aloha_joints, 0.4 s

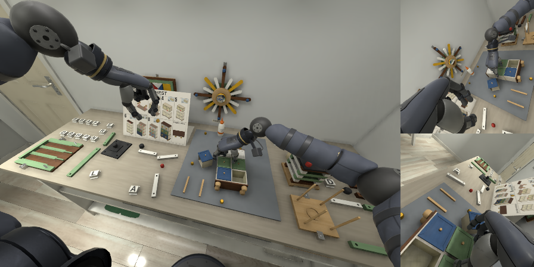R joints 76 28 -83 86 101 -60 -42, 522 -5 86, -1 0 -100, -5 100 0, 45, tips 15 6 125, 15 87 125, 6 44 71, -10 41 61, -22 39 56. L joints 148 72 -116 121 111 -71 14, 421 250 365, 0 0 -100, -82 58 0, 23, tips 15 -27 124, 24 -66 126, 7 -66 125, -10 -40 66, -21 -40 59. Torso joints 702. Base. Head 13 42. Camera 132 19 581, 73 17 -66, 22 -98 0
[2.587, 1.256, -2.020, 2.106, 1.943, -1.244, 0.251, 0.24, 0.015, -0.027, 0.124, 0.024, -0.066, 0.126, 0.007, -0.066, 0.125, -0.010, -0.040, 0.066, -0.021, -0.040, 0.059, 1.322, 0.486, -1.456, 1.510, 1.769, -1.042, -0.727, 0.47, 0.015, 0.006, 0.125, 0.015, 0.087, 0.125, 0.006, 0.044, 0.071, -0.010, 0.041, 0.061, -0.022, 0.039, 0.056, 0.702, 0.000, 0.000, 0.000, 0.223, 0.726]

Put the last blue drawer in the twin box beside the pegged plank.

[2.586, 1.258, -2.021, 2.109, 1.941, -1.242, 0.252, 0.24, 0.015, -0.027, 0.124, 0.024, -0.066, 0.126, 0.007, -0.066, 0.125, -0.010, -0.040, 0.066, -0.021, -0.040, 0.059, 1.332, 0.487, -1.460, 1.513, 1.775, -1.041, -0.728, 0.47, 0.015, 0.006, 0.125, 0.015, 0.088, 0.125, 0.006, 0.044, 0.074, -0.010, 0.041, 0.064, -0.021, 0.039, 0.059, 0.703, 0.000, 0.000, 0.000, 0.223, 0.726]
